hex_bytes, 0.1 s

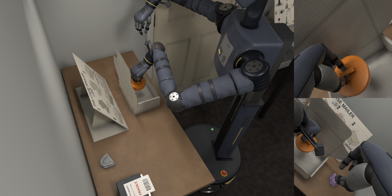R -9 727 1112, 0 100 0, -80 0 -61, 5, tips 15 32 125, 16 61 126, 7 43 74, -10 40 66, -22 39 60. L -41 916 932, 0 100 0, 94 0 35, 0, tips 15 -37 124, 16 -58 125, 7 -45 62, -10 -42 56, -22 -41 51. Base. Camera 1068, 1 75 66, 100 -1 0

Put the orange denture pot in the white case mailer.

800800800800800800F3980080080080080080080080080080080080080080080082F7F18058018037DCFFF800800800800800800800800800800800800800800800800800800
